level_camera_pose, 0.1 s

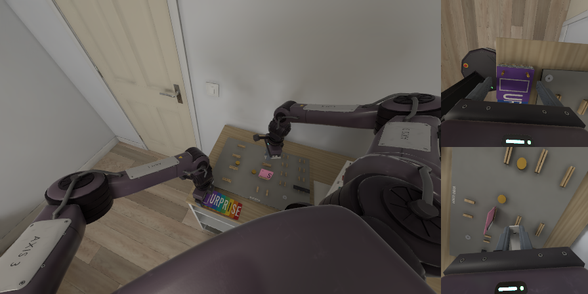R 247 636 439, 1 100 0, -6 0 100, 19. L -74 700 259, -1 100 0, 37 0 93, 96. Base. Head -26 52. Camera 753, 0 79 62, 100 0 0
R562659360501600500494500600019 L481675315499600500537500593096 B500500500 E500500

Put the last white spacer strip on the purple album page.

R549657351500600500476500597000 L482668318502600505539495592096
